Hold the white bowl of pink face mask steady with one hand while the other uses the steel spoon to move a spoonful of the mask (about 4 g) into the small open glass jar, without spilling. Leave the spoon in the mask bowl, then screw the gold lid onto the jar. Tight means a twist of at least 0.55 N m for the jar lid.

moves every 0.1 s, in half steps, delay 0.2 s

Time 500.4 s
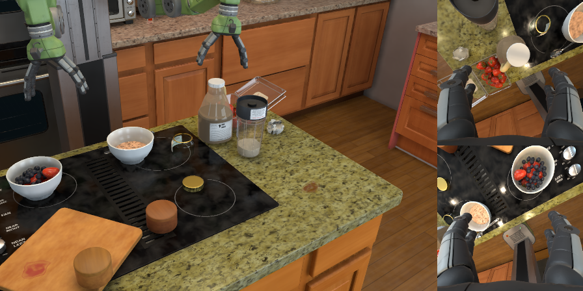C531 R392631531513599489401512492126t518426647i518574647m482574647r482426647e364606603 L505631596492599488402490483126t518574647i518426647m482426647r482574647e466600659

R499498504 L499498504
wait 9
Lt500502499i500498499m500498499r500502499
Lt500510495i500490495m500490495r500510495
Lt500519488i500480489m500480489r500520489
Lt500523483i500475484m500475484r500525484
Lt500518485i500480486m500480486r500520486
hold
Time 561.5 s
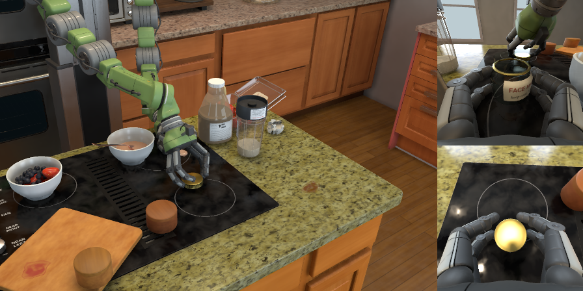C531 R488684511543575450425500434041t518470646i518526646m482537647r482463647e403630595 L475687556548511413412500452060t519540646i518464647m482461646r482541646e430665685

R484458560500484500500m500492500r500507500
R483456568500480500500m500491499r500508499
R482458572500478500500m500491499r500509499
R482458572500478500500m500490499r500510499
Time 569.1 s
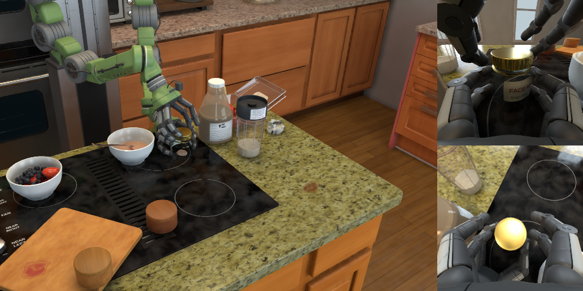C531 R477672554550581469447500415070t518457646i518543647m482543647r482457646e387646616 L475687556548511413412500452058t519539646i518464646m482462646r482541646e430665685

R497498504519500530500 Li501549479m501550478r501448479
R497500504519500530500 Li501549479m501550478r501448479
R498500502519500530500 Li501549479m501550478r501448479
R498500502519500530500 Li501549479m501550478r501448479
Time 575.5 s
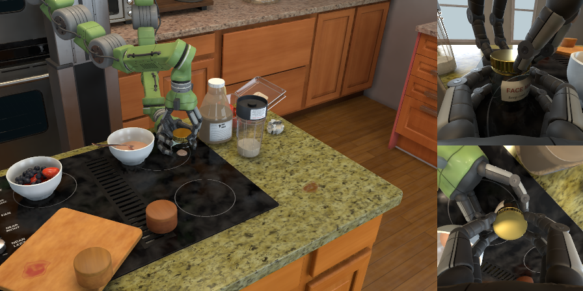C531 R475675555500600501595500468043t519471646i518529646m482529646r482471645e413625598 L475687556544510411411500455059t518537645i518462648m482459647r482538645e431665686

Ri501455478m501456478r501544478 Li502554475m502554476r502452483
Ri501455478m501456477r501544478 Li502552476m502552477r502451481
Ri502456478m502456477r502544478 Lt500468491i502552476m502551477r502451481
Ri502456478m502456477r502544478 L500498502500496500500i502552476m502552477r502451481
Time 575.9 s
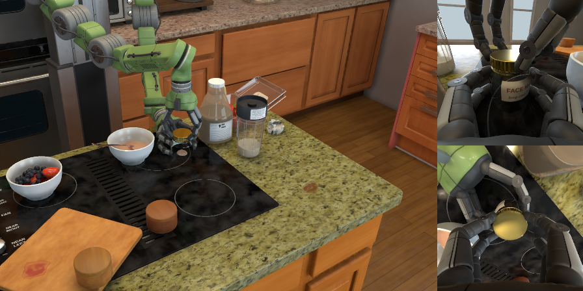C531 R476675554500600501598500481042t519471646i518529646m482529646r482471645e413625598 L475687556545510411411500455058t518537645i518463647m482460647r482539645e431665686

R498498502500510500500i502456478m502456478r502544478 Li502552476m502552476r502451481
R498498502500514500500i502456478m502456477r502544478 Li502552476m502552476r502451481
R497498504500512500500i502456478m502456477r502544478 Li502552476m502551477r502451481
Ri502456478m502456477r502544478 Li502552476m502551477r502451481
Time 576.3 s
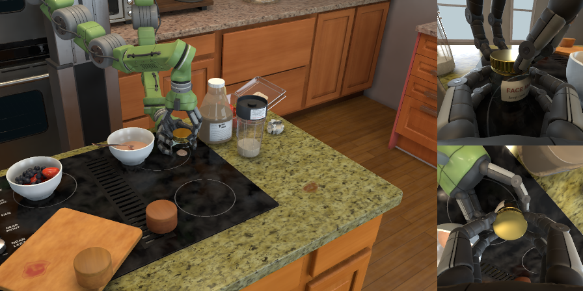C531 R475675554500600501597500477042t519471646i518529645m482529646r482471645e413625598 L475687556544510411411500455058t519537645i518463647m482460647r482539645e431665686

Ri502456478m502456477r502544478 Li502552476m502551477r502451481
Ri502456478m502456477r502544478 Li502552476m502552477r502451482
Rt499526490i502463485m502463484r502537485 Lt499474494i502544483m502543484r502459488
Rt500510497i501485496m501485496r501515496 Lt500490499i501518497m501518497r501483498
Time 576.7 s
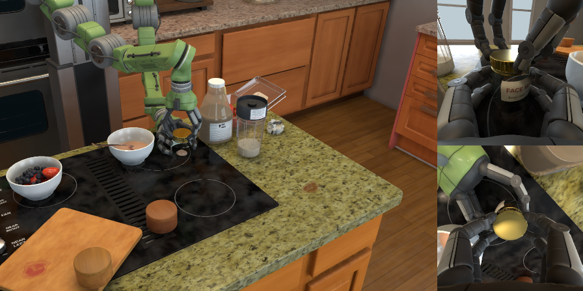C531 R475675555500600501597500477042t519471646i518529645m482529646r482471645e413625598 L475687556544510411410500456058t519537645i518463647m482460647r482539645e431665686

Rt500499500i500500501m500500501r500500501 Lt500501500i500499500m500499500r500500501
Rt500499500i500501500m500501500r500499500 Lt500501500i500499500m500499500r500501500
Rt500499500i500501500m500501500r500499500 Lt500502500i500499500m500499500r500501500
Rt500499500i500501500m500501500r500498500 Lt500502500i500499500m500499500r500502500
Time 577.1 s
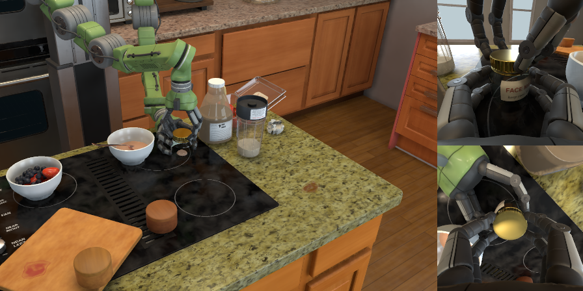C531 R476675555500600501597500476047t519469646i518531646m482531647r482470646e413625598 L475687556545510411411500455063t518539646i518460648m482457647r482541646e431665686

Rt500495500i500504500m500504500r500495500 Lt500505500i500495499m500496500r500504500
Rt499488500i500511500m500511500r500488500 Lt500511501i500488499m500490500r500511501
Rt499486500i500518500m500518499r500481500 Lt500512501i500488499r500512501
Ri500514500m500513499r500487500 L498498502t500507500i500492499m500494499r500507500
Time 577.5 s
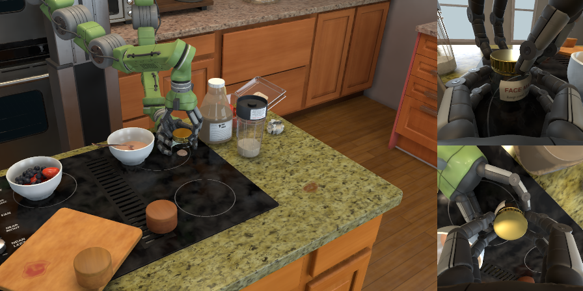C531 R475675555500600501597500474056t519464646i518536646m482536647r482465646e413625598 L475687556546511412411500454073t518545646i518456647m482454647r482545646e431665686

Ri500506500m500506500r500494500 Lt500502500r500502500
hold
Rt500499501
hold
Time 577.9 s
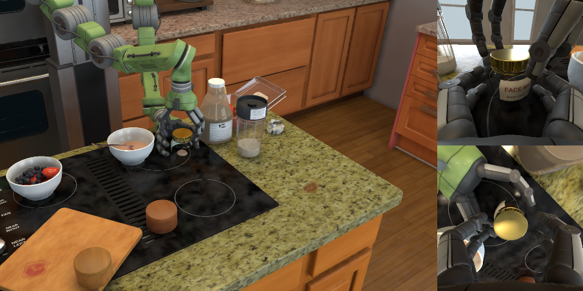C531 R475675555500600501597500474079t518454646i518548646m482548646r482452646e413625598 L475687556546510412412500453088t518552646i518448646m482448646r482552646e430665686

hold
hold
hold
hold
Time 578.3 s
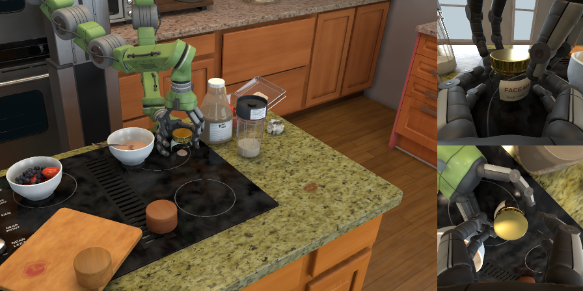C531 R475675555500600501597500474079t518453647i518548646m482547647r482453646e413625598 L475687556546510412412500453088t518552646i518448646m482448646r482552647e430665686

R498496502
R498490502
R498482502
R497468504498500500500 L494498509
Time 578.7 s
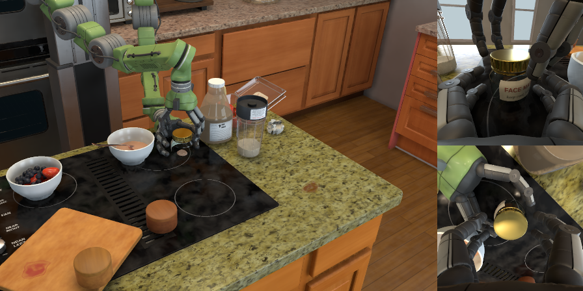C531 R476674555500600501597500474079t518453647i518548646m482547647r482453646e413625598 L475687556546510412412500453088t518552646i518448646m482448646r482552647e430665686

R495454505496500497500 L490498518
R493438507493500493500 L484496531
R490426508490500488500 L477494544
R490420510489500486500 L470488557
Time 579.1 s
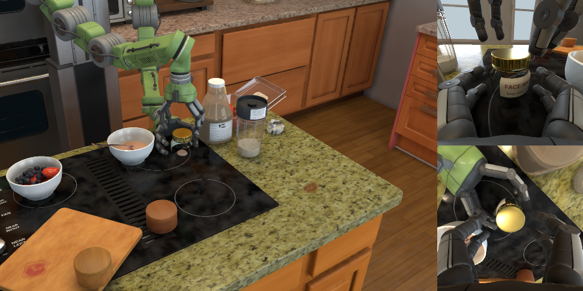C531 R475665555503600498596497474079t518453647i518548646m482547647r482453646e412625599 L473687559546511412412500453088t518552646i518448646m482448646r482552647e429665689

R488424510489500484500 L465484565
R490440508491500486500 L465482566
R493460505493500493500e491488506 L467482565e495502536
R498480502e495486503 L474484550e494500552
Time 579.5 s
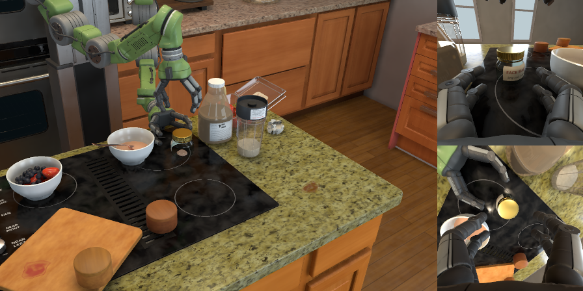C531 R473650556515598490595483475079t518453647i518548646m482547647r482453646e409626601 L466684573546511412412500453088t518552646i518448646m482448646r482552647e427666703

Re498492500 L481490535e497500534
R498500500500500500500 L491496517
R498498502 L497496506
hold
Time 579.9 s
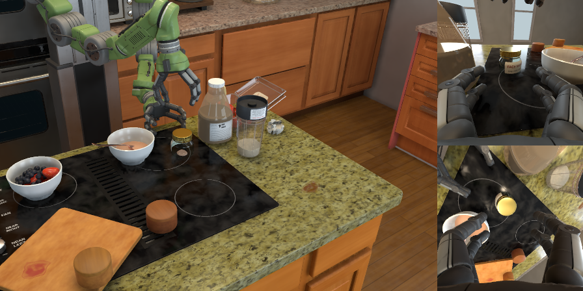C531 R473648556516598489595482475079t518453647i518548646m482547647r482453646e409624602 L462682580546511412412500453088t518552646i518448646m482448646r482552647e426666712

hold
hold
hold
hold
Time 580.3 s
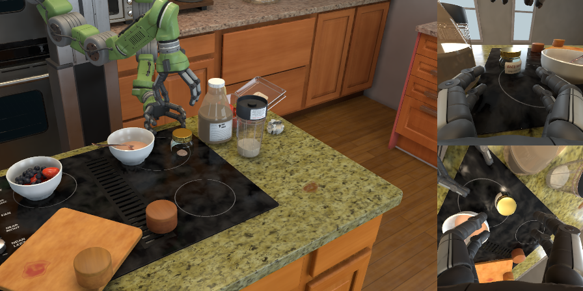C531 R473648556516598488595482475079t518453647i518548646m482547647r482453646e409625602 L462682581546510412412500453088t518552646i518448646m482448646r482552647e426666712

hold
hold
hold
hold
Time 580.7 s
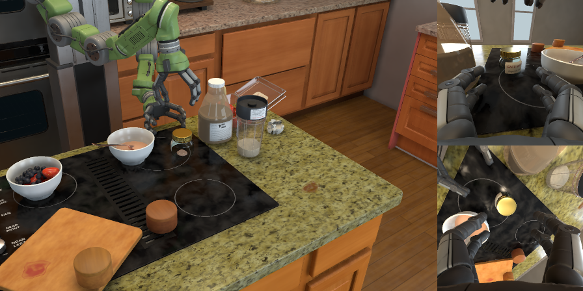C531 R473648556516598488595482475079t518453647i518548646m482547647r482453646e409625602 L462682580546510412412500453088t518552646i518448646m482448646r482552647e426666712

hold
hold
hold
hold
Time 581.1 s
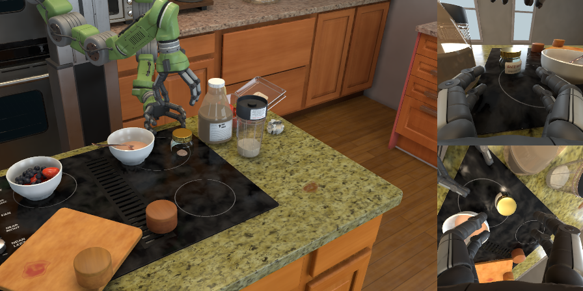C531 R473648556516598488595482475079t518453647i518548646m482547647r482453646e409625602 L462682581546510412412500453088t518552646i518448646m482448646r482552647e426666712

hold
hold
hold
hold
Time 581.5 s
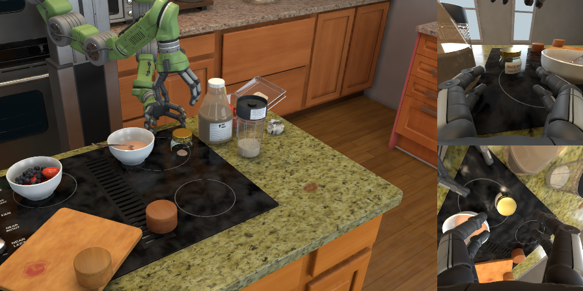C531 R473648556516598488595482475079t518453647i518548646m482547647r482453646e409625602 L462682580546510412412500453088t518552646i518448646m482448646r482552647e426666712

done
